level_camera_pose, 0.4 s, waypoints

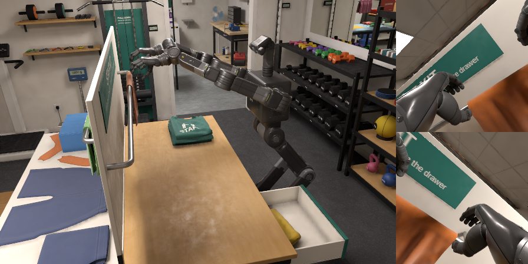R -381 474 1892, -60 79 -13, -77 -61 -17, 52, tips 15 13 124, 21 80 125, 4 80 125, -12 81 122, -28 83 109. L -339 473 1680, -62 78 -13, 76 63 15, 52, tips 15 -13 124, 21 -80 125, 4 -81 125, -13 -80 121, -27 -83 109. Base. Camera 1837, -2 44 90, 100 3 0
R405618723440579487423439483052t500500500i500500500m500500500r500500500l500500500 L415618670438578487576563515052t500500500i500500500m500500500r500500500l500500500 B500500500

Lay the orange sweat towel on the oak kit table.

R395632720440579487423439483052 L404631668435576489575566512051
